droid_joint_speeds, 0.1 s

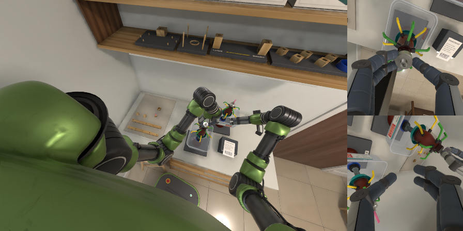R joints 3 21 109 15 -106 -119, 574 -116 327, -5 72 -69, -67 49 55, 30, tips 0 -24 146, 12 23 147, -12 23 147. L joints -21 16 122 27 -108 150, 480 24 321, -2 4 -100, 40 -91 -4, 22, tips 0 20 144, 12 -19 146, -12 -20 146. Torso joints 686. Base. Camera 96 33 920, 48 26 -83, 48 -88 0

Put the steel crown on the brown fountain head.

[0.00, 0.00, 0.00, 0.00, 0.00, 0.00, 0.77, 0.000, 0.000, 0.000, 0.000, 0.000, 0.000, 0.000, 0.000, 0.000, -0.05, -0.02, -0.05, -0.14, 0.02, -0.08, 0.94, 0.000, 0.000, 0.000, 0.000, 0.000, 0.000, 0.000, 0.000, 0.000, 0.000, 0.000, 0.000, 0.00]
